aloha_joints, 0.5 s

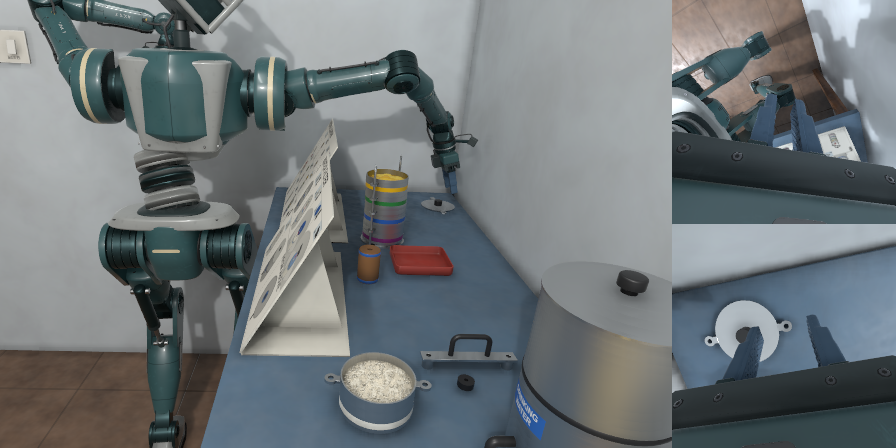R joints 30 108 -70 76 -79 48 -118, 221 -758 97, 2 -29 -96, -100 -4 -1, 50. L joints 137 38 -105 128 -51 81 136, 282 110 321, -1 0 -100, 80 -59 -1, 18. Torso joints 361. Base. Camera -1168 -326 521, 93 -5 -38, -3 -100 5
[2.399, 0.657, -1.827, 2.236, -0.884, 1.421, 2.372, 0.16, 0.531, 1.881, -1.230, 1.330, -1.373, 0.845, -2.068, 0.45, 0.361, 0.000, 0.000, 0.000]

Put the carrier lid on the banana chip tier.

[2.401, 0.659, -1.825, 2.241, -0.883, 1.421, 2.375, 0.16, 0.532, 1.885, -1.234, 1.334, -1.371, 0.841, -2.068, 0.45, 0.361, 0.074, 0.000, -0.001]
